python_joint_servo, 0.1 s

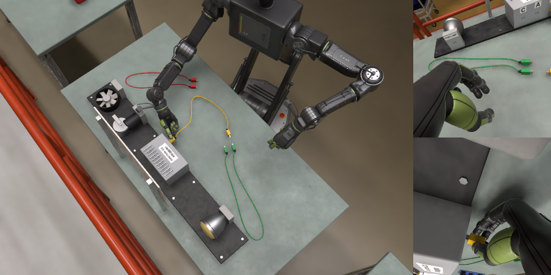R joints 40 13 -18 61 64 -70 132, 647 -89 56, 55 84 -6, -18 4 -98, 8, tips 15 34 124, 23 56 126, 5 58 125, -10 43 56, -22 42 51. L joints 8 90 -15 117 89 -43 26, 422 332 159, -5 -32 -95, -99 12 1, 25, tips 15 -27 124, 23 -67 125, 6 -66 125, -10 -40 66, -21 -39 60. Torso joints 441. Base. Camera 1142 547 1787, -31 -26 -91, -58 81 -3
right.servo_j([0.703, 0.230, -0.309, 1.062, 1.121, -1.221, 2.301])
right.gripper.move(0.008)
right.move_thumb(0.015, 0.034, 0.124)
right.move_index(0.023, 0.056, 0.126)
right.move_middle(0.005, 0.058, 0.125)
right.move_ring(-0.010, 0.043, 0.056)
right.move_little(-0.022, 0.042, 0.051)
left.servo_j([0.135, 1.569, -0.269, 2.049, 1.553, -0.746, 0.447])
left.gripper.move(0.025)
left.move_thumb(0.015, -0.027, 0.124)
left.move_index(0.023, -0.067, 0.125)
left.move_middle(0.006, -0.066, 0.125)
left.move_ring(-0.010, -0.040, 0.066)
left.move_little(-0.021, -0.039, 0.060)
torso.move(0.441)
base.move(0.000, 0.000, 0.000)

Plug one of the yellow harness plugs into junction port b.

right.servo_j([0.725, 0.223, -0.308, 1.025, 1.122, -1.217, 2.286])
right.gripper.move(0.000)
right.move_thumb(0.020, 0.064, 0.110)
right.move_index(0.020, 0.038, 0.117)
right.move_middle(0.005, 0.044, 0.118)
left.servo_j([0.138, 1.561, -0.266, 2.046, 1.550, -0.755, 0.445])
left.gripper.move(0.024)
left.move_thumb(0.015, -0.026, 0.124)
left.move_index(0.024, -0.066, 0.125)
left.move_middle(0.006, -0.067, 0.125)
